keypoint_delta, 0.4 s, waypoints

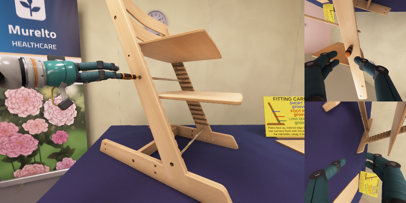R 422 142 246, -17 49 85, -11 -87 48, 46, tips 0 -32 145, 12 31 147, -12 32 146. L -143 -27 386, 61 -1 79, -77 20 60, 38, tips 0 6 143, 12 -51 147, -12 -48 147. Base. Head 5 7. Camera 364, 0 13 99, 100 0 0

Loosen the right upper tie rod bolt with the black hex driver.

R500500500501505498500497502t500500500i500500500m500500500 L500493501501488498496519503t500500500i500500500m500500499 B500500500 E500500
